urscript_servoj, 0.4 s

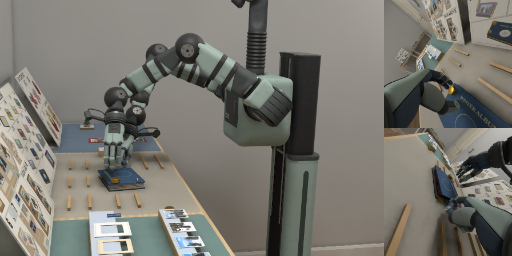R joints 117 19 41 107 1 7 -64, 498 28 5, 11 18 -98, 49 85 21, 0, tips 28 66 79, 25 93 101, 5 34 54, -8 31 49. L joints 130 -13 18 80 61 -41 62, 550 196 68, 1 -1 -100, -10 -99 1, 37, tips 12 -15 104, 20 -64 105, 6 -64 105, -9 -34 55. Torso joints 607. Base. Camera 655 1667 469, -22 -96 -19, -97 22 3
servoj([2.0489, 0.3254, 0.7192, 1.8691, 0.0260, 0.1273, -1.1210]) # right
rq_move(255) # right
set_thumb([0.028, 0.066, 0.079]) # right
set_index([0.025, 0.093, 0.101]) # right
set_middle([0.005, 0.034, 0.054]) # right
set_ring([-0.008, 0.031, 0.049]) # right
servoj([2.2652, -0.2280, 0.3202, 1.3981, 1.0562, -0.7156, 1.0787]) # left
rq_move(139) # left
set_thumb([0.012, -0.015, 0.104]) # left
set_index([0.020, -0.064, 0.105]) # left
set_middle([0.006, -0.064, 0.105]) # left
set_ring([-0.009, -0.034, 0.055]) # left
set_torso([0.607])
set_base([0.000, 0.000, 0.0000])

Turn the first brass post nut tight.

servoj([2.0707, 0.2858, 0.7424, 1.8037, 0.0410, 0.0297, -1.1050]) # right
set_thumb([0.027, 0.067, 0.080]) # right
set_index([0.024, 0.093, 0.101]) # right
servoj([2.2739, -0.1624, 0.3201, 1.4803, 1.0328, -0.6382, 1.1002]) # left
set_thumb([0.013, -0.015, 0.104]) # left
set_index([0.020, -0.063, 0.105]) # left
